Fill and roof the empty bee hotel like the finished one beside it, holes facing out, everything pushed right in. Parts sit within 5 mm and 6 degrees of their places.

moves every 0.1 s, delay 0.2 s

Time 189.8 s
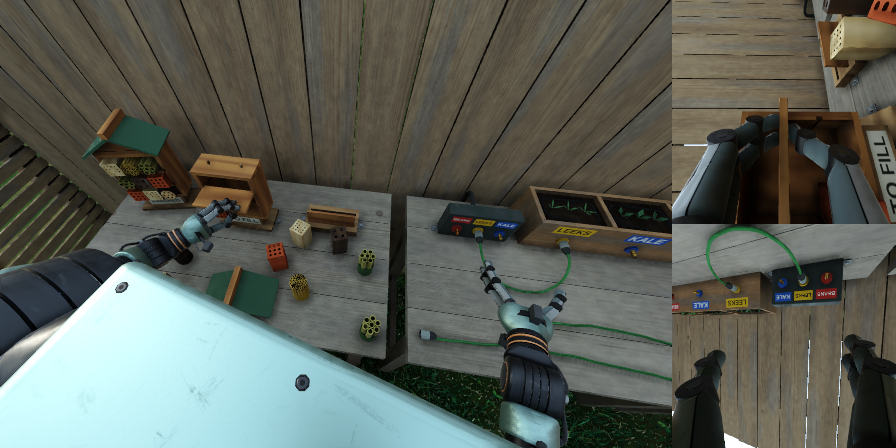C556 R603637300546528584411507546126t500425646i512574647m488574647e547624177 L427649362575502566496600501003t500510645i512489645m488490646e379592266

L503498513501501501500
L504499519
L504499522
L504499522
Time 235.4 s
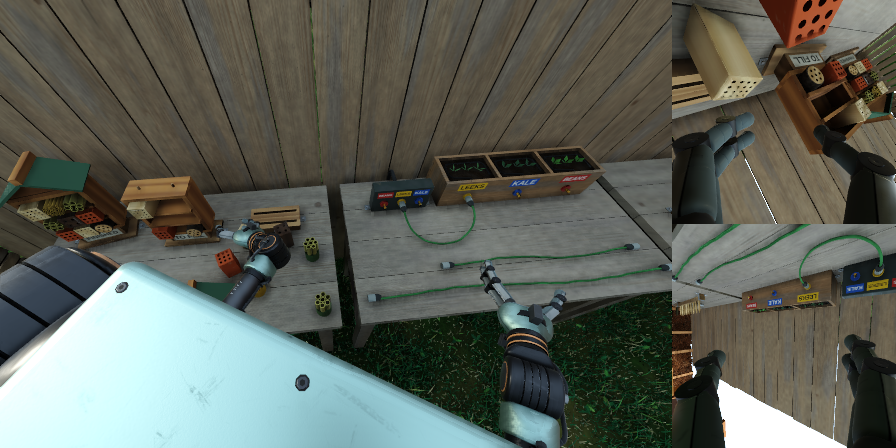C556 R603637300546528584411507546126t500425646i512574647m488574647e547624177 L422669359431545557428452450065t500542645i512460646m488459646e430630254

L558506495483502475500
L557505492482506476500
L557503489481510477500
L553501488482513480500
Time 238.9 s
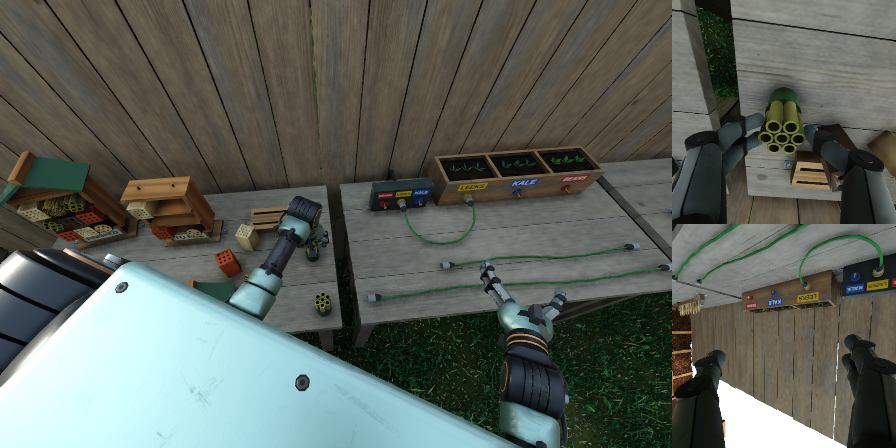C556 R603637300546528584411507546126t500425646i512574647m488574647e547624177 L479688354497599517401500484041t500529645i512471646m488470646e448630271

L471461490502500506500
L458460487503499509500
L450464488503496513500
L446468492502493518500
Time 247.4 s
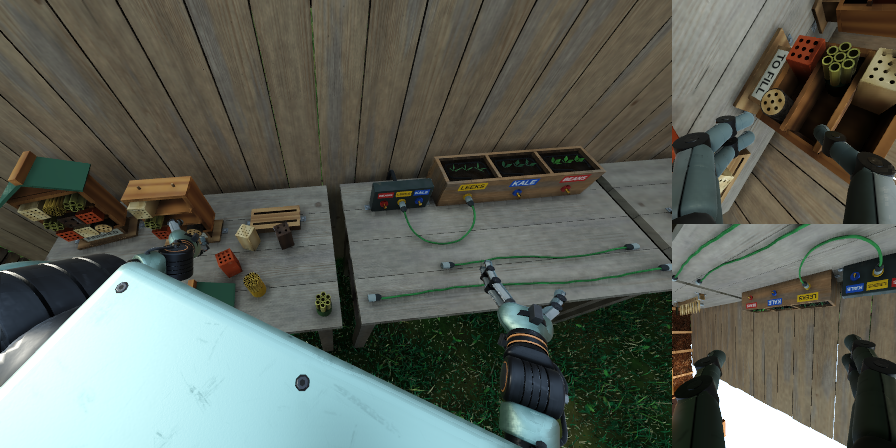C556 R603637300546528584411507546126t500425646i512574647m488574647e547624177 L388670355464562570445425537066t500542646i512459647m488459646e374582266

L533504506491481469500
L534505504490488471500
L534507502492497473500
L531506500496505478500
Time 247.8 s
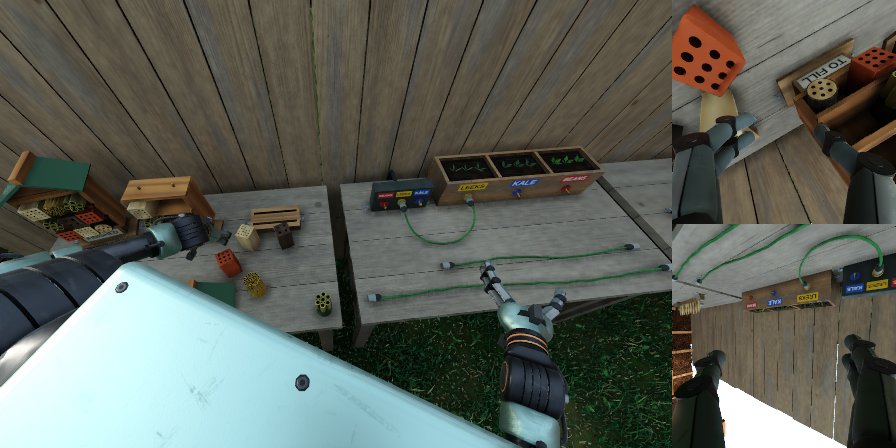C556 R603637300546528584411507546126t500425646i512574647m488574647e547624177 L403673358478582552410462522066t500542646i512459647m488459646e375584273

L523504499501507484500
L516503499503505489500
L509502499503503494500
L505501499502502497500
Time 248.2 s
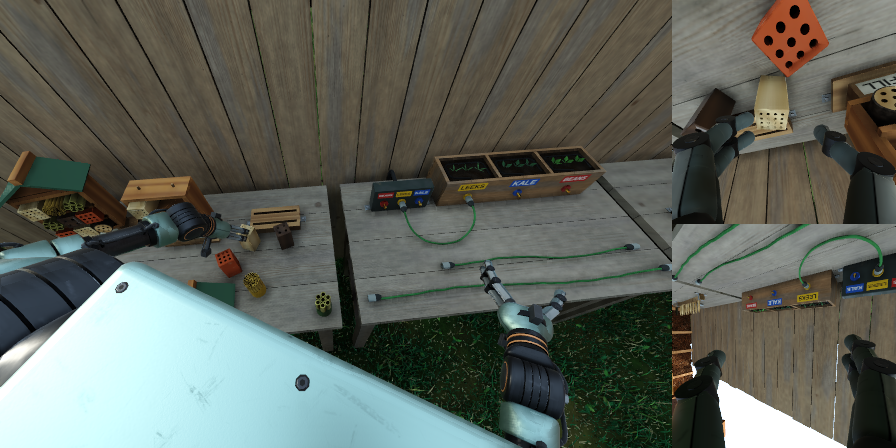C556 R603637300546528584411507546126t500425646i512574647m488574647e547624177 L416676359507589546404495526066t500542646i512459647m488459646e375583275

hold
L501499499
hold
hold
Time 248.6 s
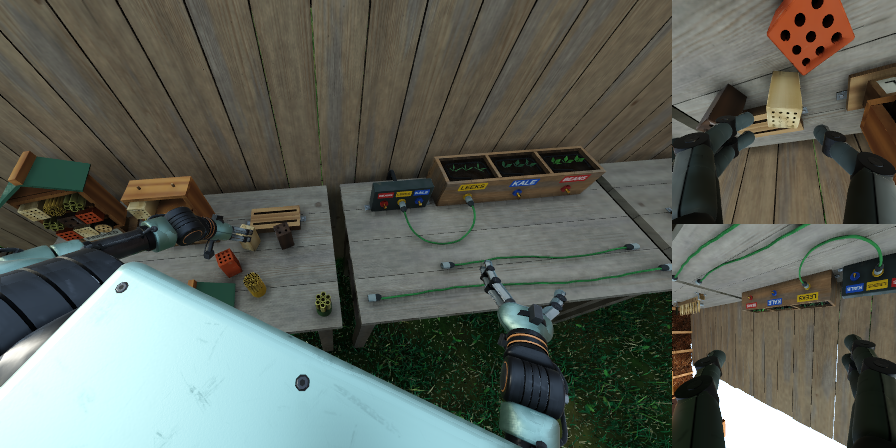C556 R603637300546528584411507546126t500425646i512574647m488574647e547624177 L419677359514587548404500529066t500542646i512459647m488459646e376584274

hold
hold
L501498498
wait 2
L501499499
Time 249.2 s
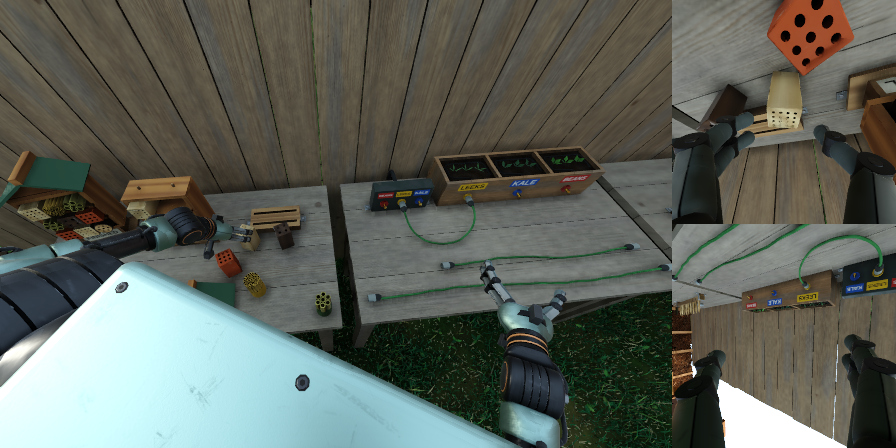C556 R603637300546528584411507546126t500425646i512574647m488574647e547624177 L419677359514587548404500529066t500542646i512459647m488459646e376584274

hold
L501501500
L502510505
L503519510500501500500
L505523512
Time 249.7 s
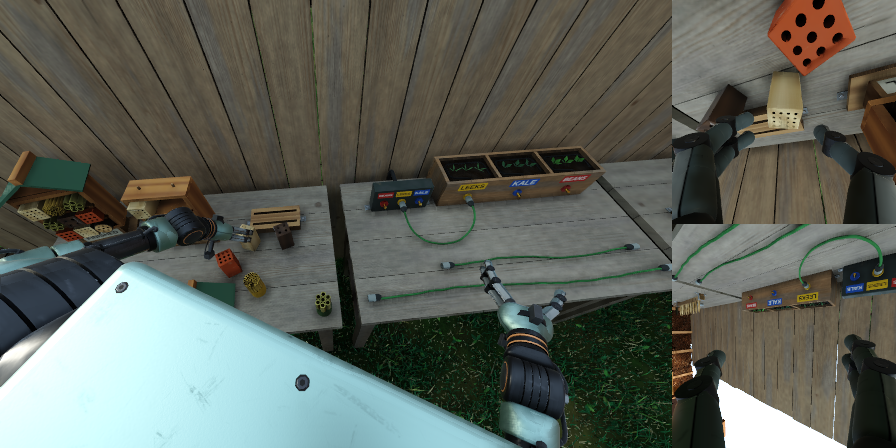C556 R603637300546528584411507546126t500425646i512574647m488574647e547624177 L419677359514587548404500529066t500542646i512459647m488459646e376584273

L505521511t500496500i500504500m500504500
L504515508t500495500i500505500m500505500
L503509505t500491500i500509500m500509500
L501504502t500488500i500512500m500512500
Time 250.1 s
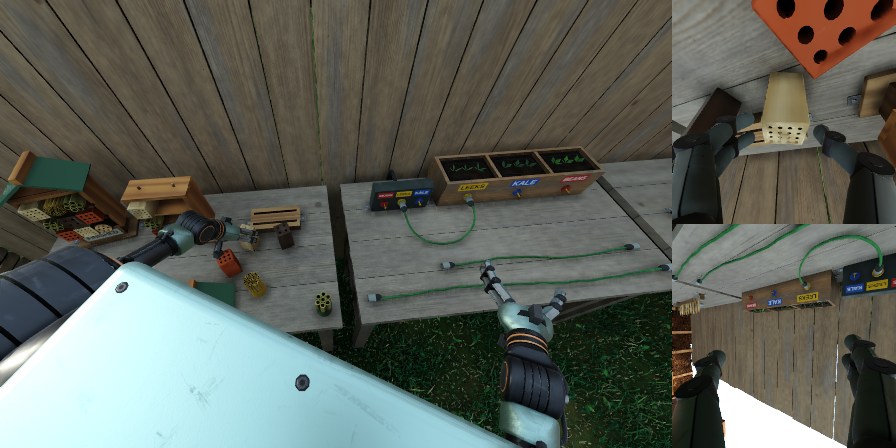C556 R603637300546528584411507546126t500425646i512574647m488574647e547624177 L421687365515587548404500530063t500540646i512460647m488461646e386601269

L501501500t500498500i500502500m500502500
Lt500492498i500506499m500506499
Lt500483495i500511497m500511497
Lt500477493i500517496m500517496
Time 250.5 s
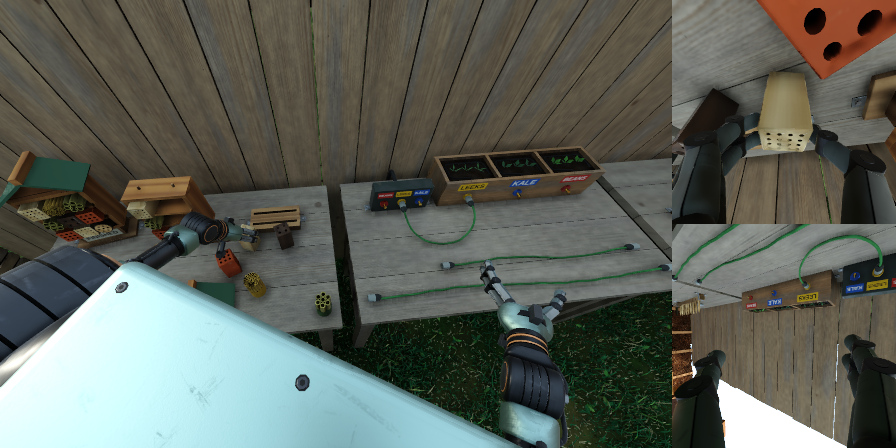C556 R603637300546528584411507546126t500425646i512574647m488574647e547624177 L421689366515587548404500530049t500534646i512468647m488468647e389605270

hold
L500494500t500477493i500520495m500520495
L500488500
L500480498501503504500
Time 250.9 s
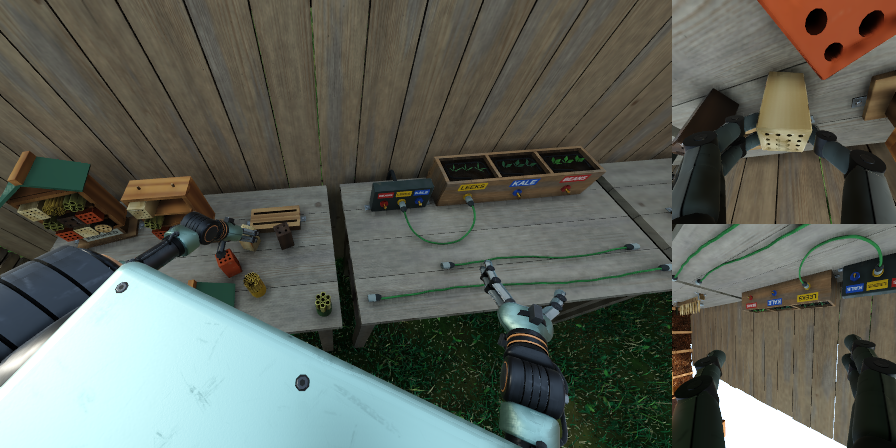C556 R603637300546528584411507546126t500425646i512574647m488574647e547624177 L421689366515587548404500529044t500531645i512469646m488469646e389605270

L498473496501507510500i500519495
L493471494503513521500
L488474492504516530500
L484475487505514533500
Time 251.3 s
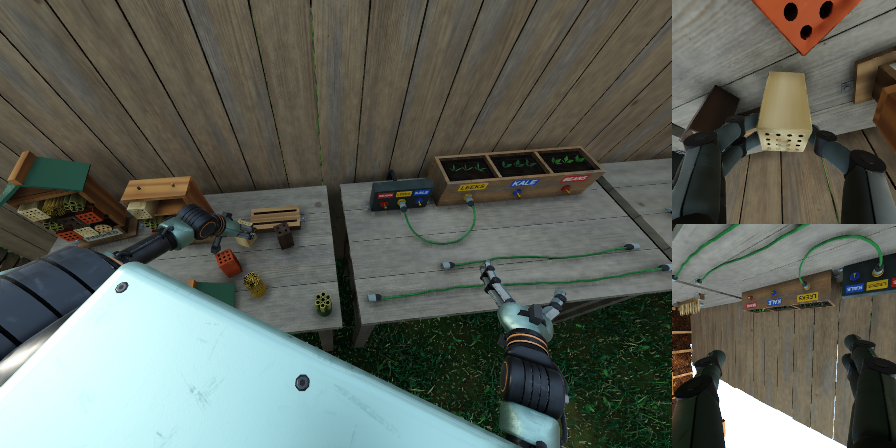C556 R603637300546528584411507546126t500425646i512574647m488574647e547624177 L420680365509587548407489536044t500531645i512470646m488470646e384599271

L482475482506510533500
L482478476506511532500
L483484472504515531500
L485491474500521531500
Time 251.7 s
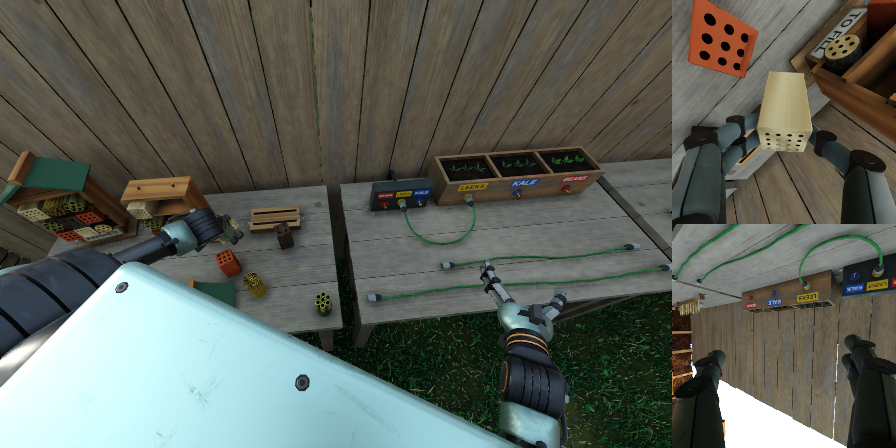C556 R603637300546528584411507546126t500425646i512574647m488574647e547624177 L412670360478580556432446550044t500531645i512470646m488470646e380594269

L489497480497525529500
L491501484495528528500
L491503487495528528500
L489504487496527530500
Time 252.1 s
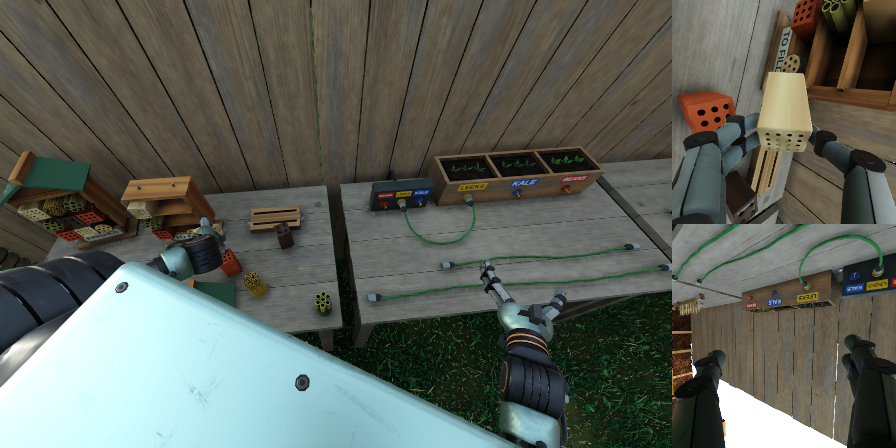C556 R603637300546527584411507546126t500425646i512574647m488574647e547624177 L406667350466567566481427565044t500531645i512470646m488470646e378592261

L486504486498526530500
L483504485501525528500
L479506484503522526500
L472510481503519523500
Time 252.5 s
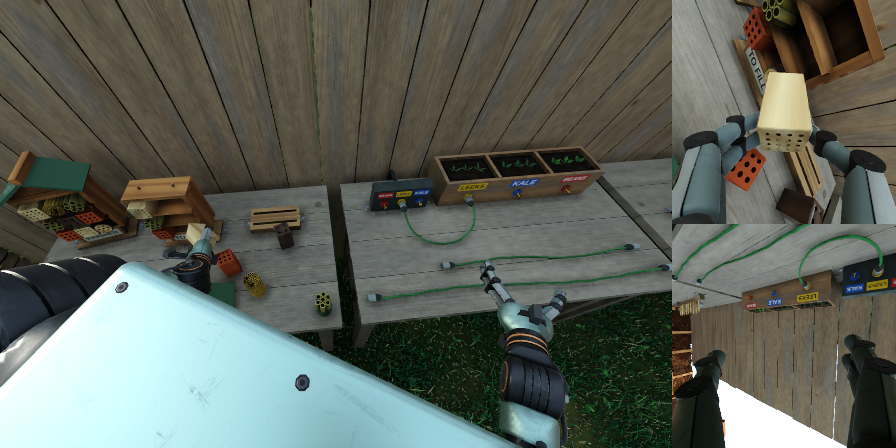C556 R603637300546528584411507546126t500425646i512574647m488574647e547624177 L400669345467555577539434564044t500531645i512470646m488470646e377590253

L467512481503516520500
L464516486501517520500
L464517494499518520500
L466518501495520522500
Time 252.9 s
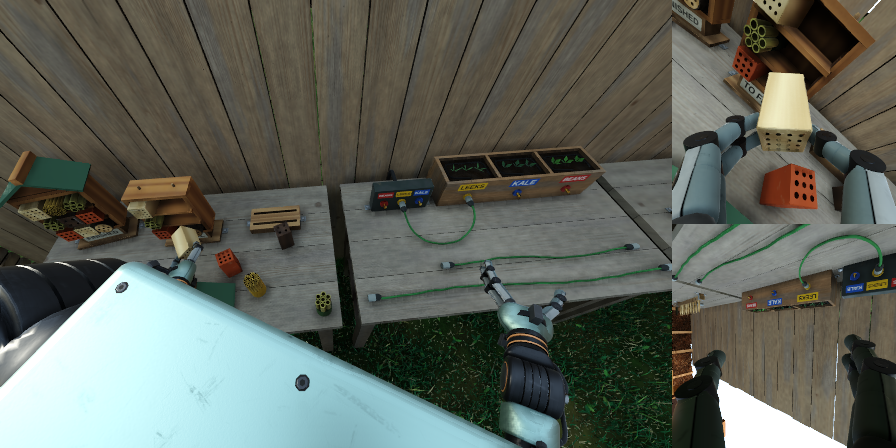C556 R603637300546527585411507546126t500425646i512574647m488574647e547624177 L387674338474542587575452545044t500531645i512470646m488470646e376587246

L469519504492522524500
L476515505491518522500
L483511504492514518500
L491506503495509512500
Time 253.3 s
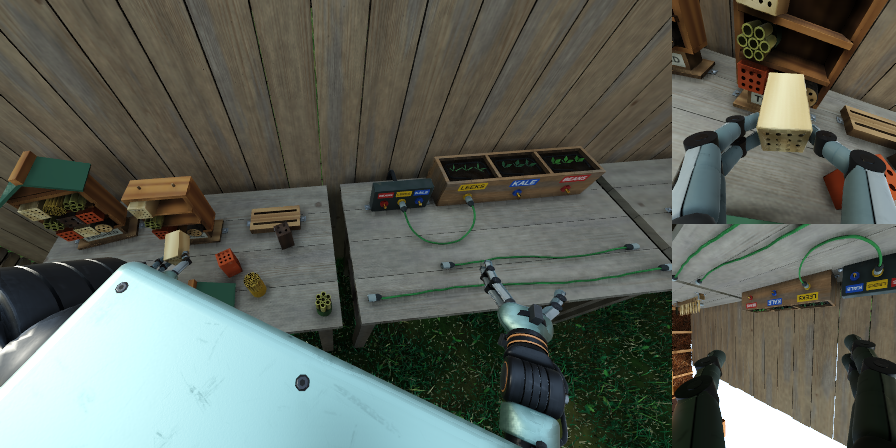C556 R603637300546528585411507546126t500425646i512574647m488574647e548624177 L373682338488543589596483522044t500531645i512470646m488470646e377588247

L496502501498504506500
hold
L500498499500500501500
hold
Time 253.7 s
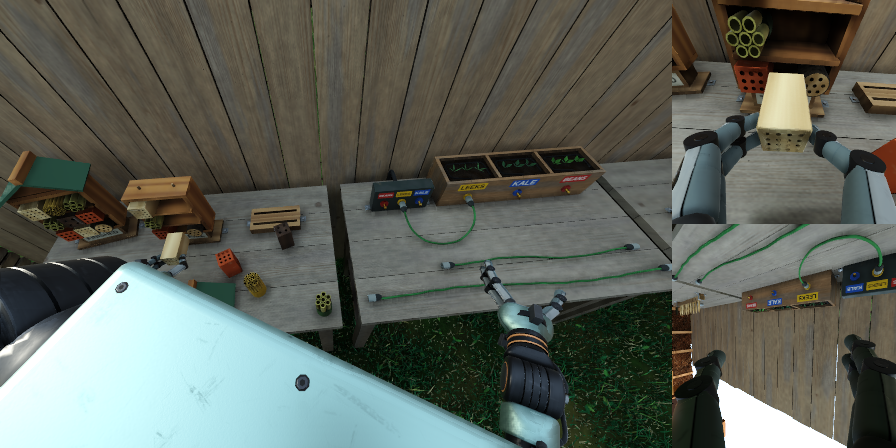C556 R603637300546528584411507546126t500425646i512574647m488574647e548624177 L369685340491548587599500511044t500531645i512470646m488470646e377588249

L501498500500500500500
hold
L500498501
L499498502
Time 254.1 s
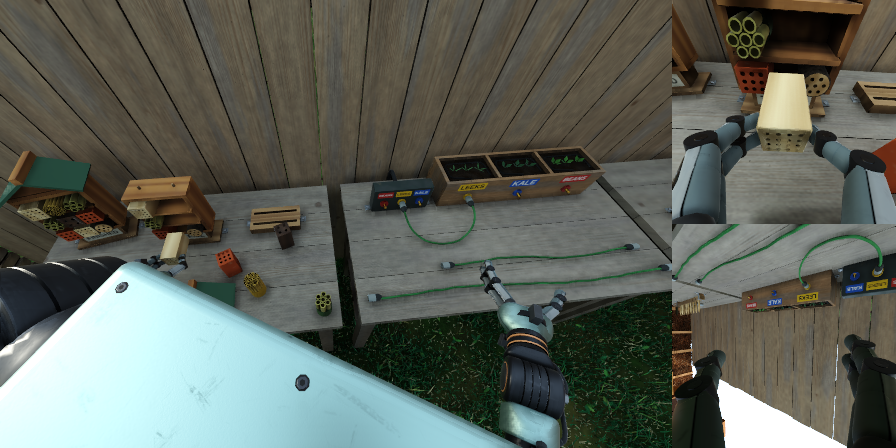C556 R603637300546527584411507546126t500425646i512574647m488574647e548624177 L369685340491548587599500511044t500531645i512470646m488470646e376588250

L499498507
L500498512
L500499514
L499499514
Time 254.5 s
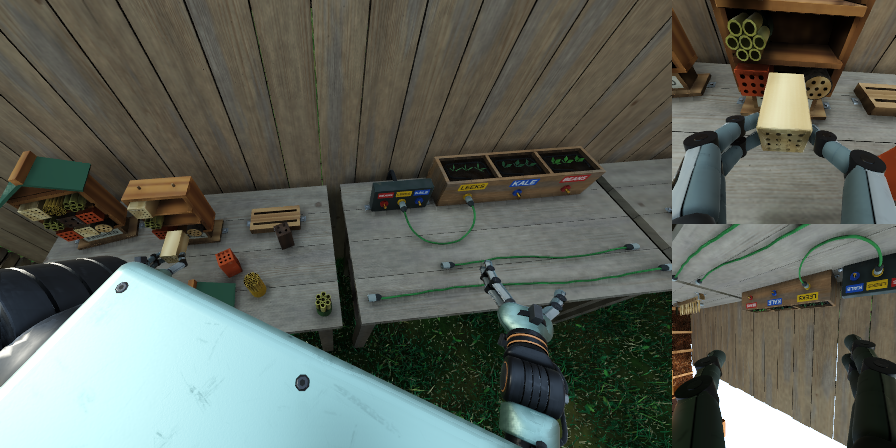C556 R603637300546527584411507546126t500425646i512574647m488574647e547624177 L368685342491548587599500511044t500531645i512470646m488470646e376588251

L499499514
L499498514
L500498516
L500499518
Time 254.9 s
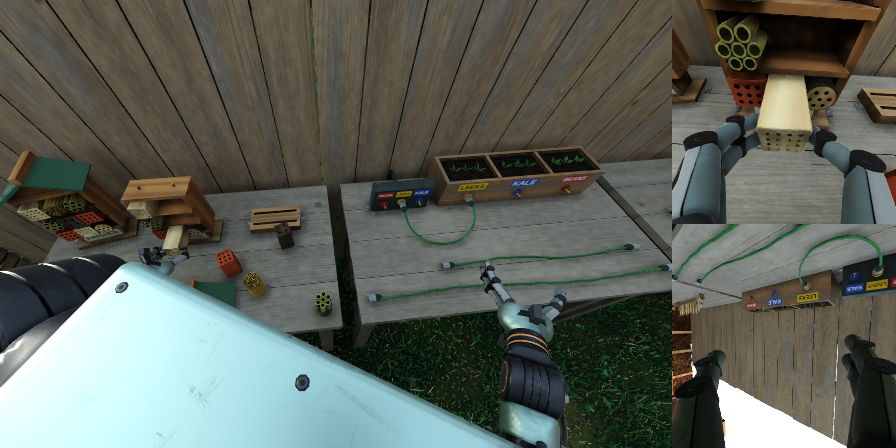C556 R603637300546528584411507546126t500425646i512574647m488574647e547624177 L368685348491548587599500511044t500531645i512470646m488470646e377591253

L500499516
L499499512
L500499508
L500499505
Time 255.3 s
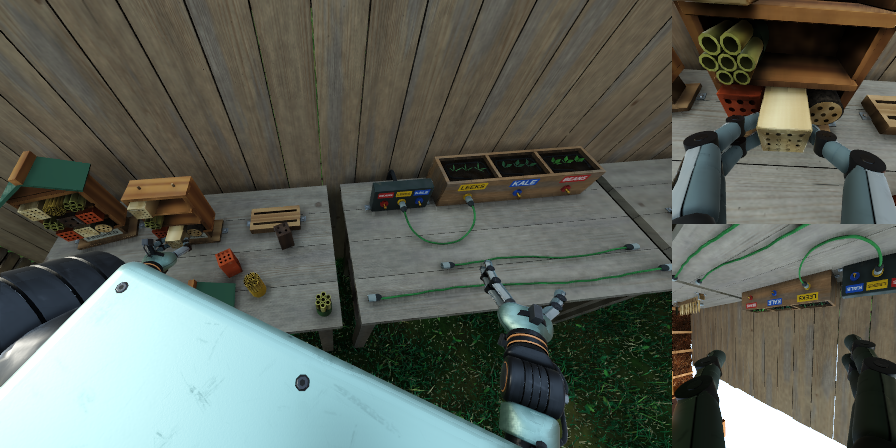C556 R603637300546528584411507546126t500425646i512574647m488574647e547624177 L367685356491548587599500511044t500531645i512470646m488470646e379594257

L501499503
hold
hold
hold
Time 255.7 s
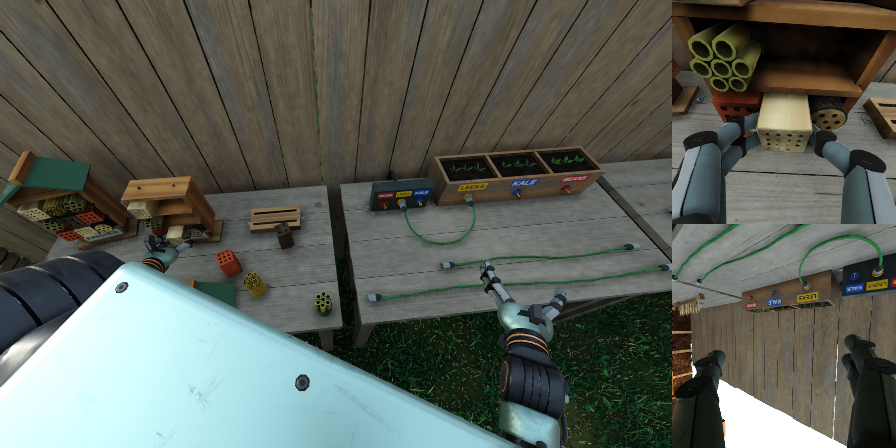C556 R603637300546528584411507546126t500425646i512574647m488574647e547624177 L367685358491548587599500511044t500531645i512470646m488470646e380595258

hold
L501499499499500500500t500488497i500510498m500510498
Lt500501500i500501500m500501500
L501499500499500500500t500502500i500499500m500499500
Lt500502500i500497500m500497500
Lt500502500i500496500m500496500
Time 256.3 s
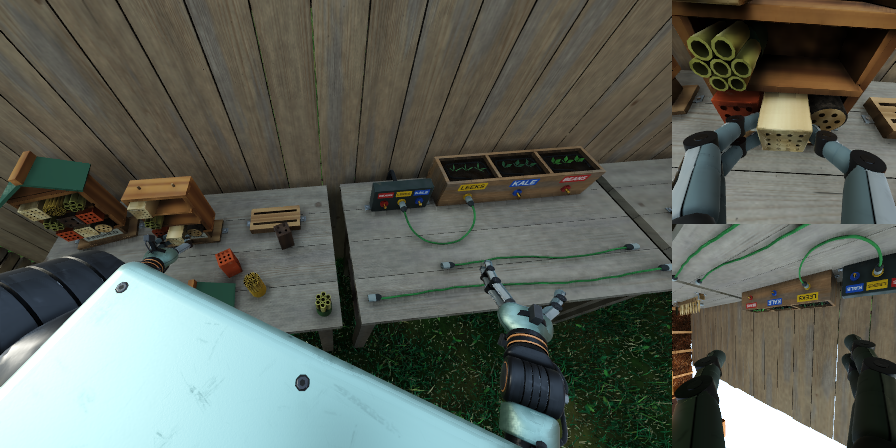C556 R603637300546528584411507546126t500425646i512574647m488574647e547624177 L367685358490548587599500511045t500532645i512469646m488469646e380595258

L501498498t500502500i500496500m500496500
L501498491501500500500t500502500i500496500
L502499483t500502500
L503499481t500502500
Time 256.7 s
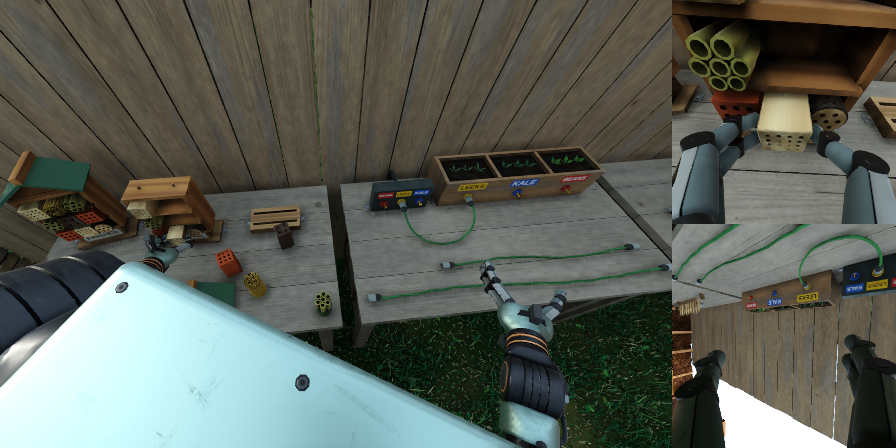C556 R603637300546528584411507546126t500425646i512574647m488574647e547624177 L367685358490549587599500511052t500535645i512466646m488466646e380594258

L504499483t500496500i500504500m500504500
L507501491t500488500i500512500m500512500
L511504497
L508503500t500488500i500511500m500512500
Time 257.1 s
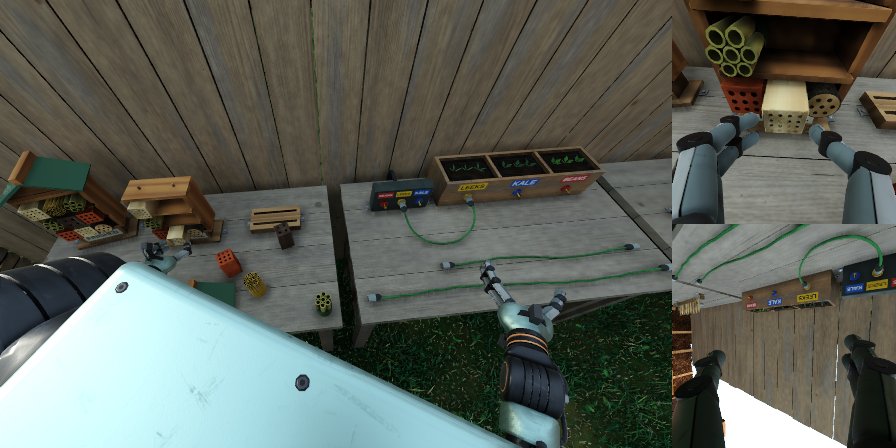C556 R603637300546527584411507546126t500425646i512574647m488574647e547624177 L368685351490548587599500511055t500536645i512464646m488465646e378592255

L503501500t500499500i500501500m500501500
Lt500491498i500506499m500506499
L501499500t500497500i500504500m500504500
L500499506
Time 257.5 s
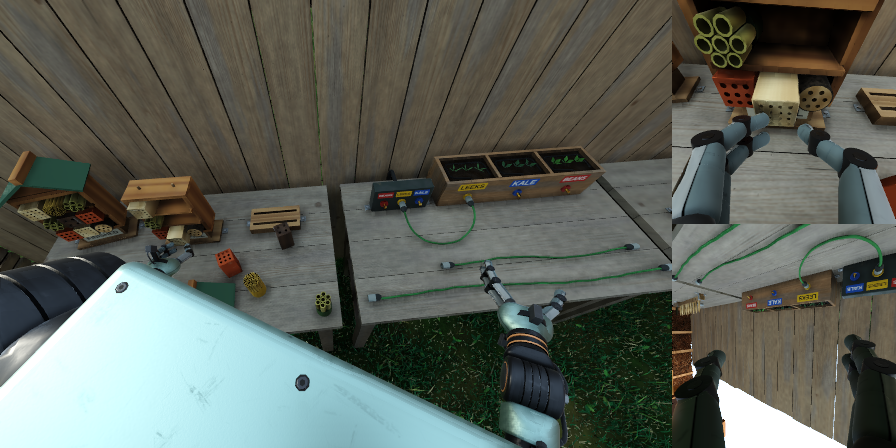C556 R603637300546528584411507546126t500425646i512574647m488574647e547624177 L371687350490548587599500511030t500523645i512476646m488477646e379594254

L499499513t500501501i500499501m500500501
L499498516t500491497i500506498m500506498
L499499515t500483494i500512496m500512496
L499499513t500484494m500512496
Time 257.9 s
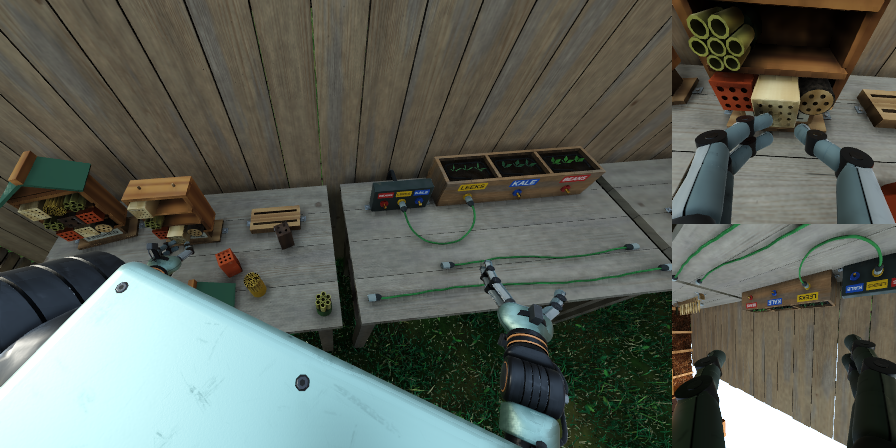C556 R603637300546527585411507546126t500425646i512574647m488574647e547624177 L370687354491548587599500511023t500520645i512480646m488480646e380595255

L500499509t500507503i500497502m500496502
L501499504i500492504m500492503
Li500490504
Li500489504
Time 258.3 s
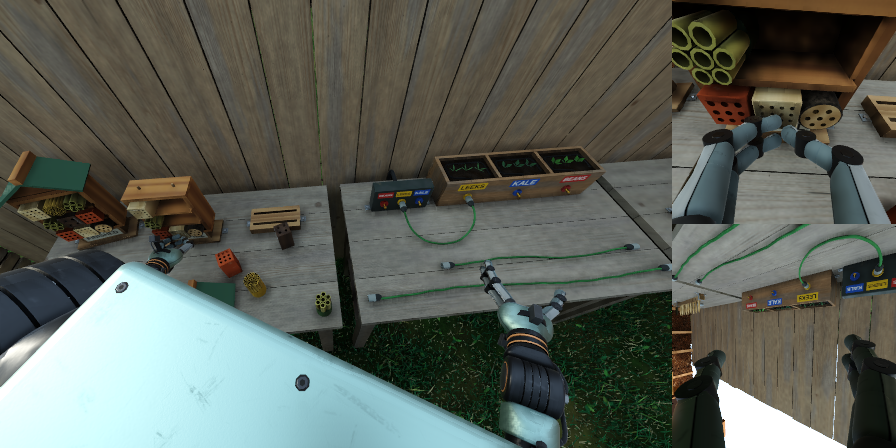C556 R603637300546528584411507546126t500425646i512574647m488574647e547624177 L370687359491548587599500511000t500507641i512489643m488490643e381597258

Li500489504
Li500489504
L500499501i500489504
L501499496i500488504
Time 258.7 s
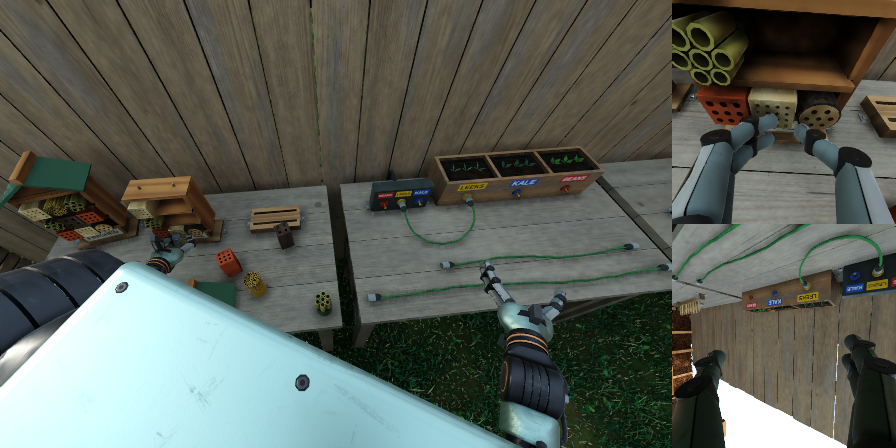C556 R603637300546527585411507546126t500425646i512574647m488574647e547624177 L370687359490548587599500511019t500520646i512485645m488482646e381597259

L503498488
L511496479501500497500i500498501
L520493472503501494500i500505498
L535486472506501488500i500507498
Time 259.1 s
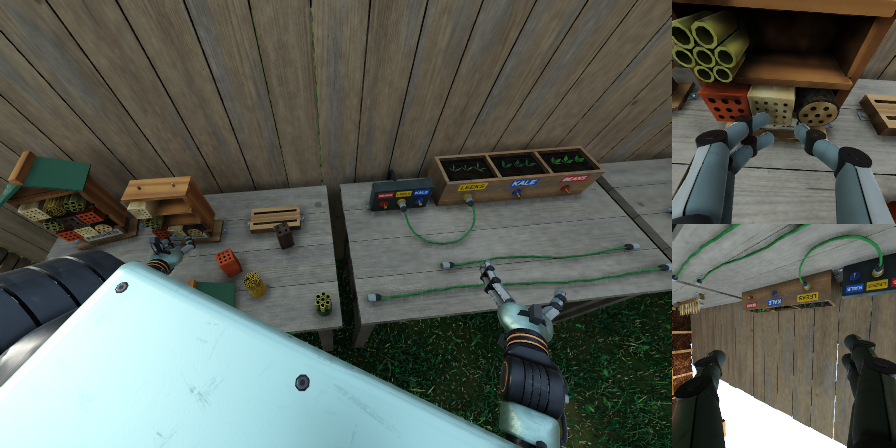C556 R603637300546528584411507546126t500425646i512574647m488574647e547624177 L371687356490548587599500511025t500520646i512475649m488482646e381596257

L549479474508501481500t500504500i500502498m500496500
L554476477508501478500t500512500i500491499m500487500
L554476479506501477500t500520499i500481499m500479500
L554476479503502476500t500518500i500481500m500481500
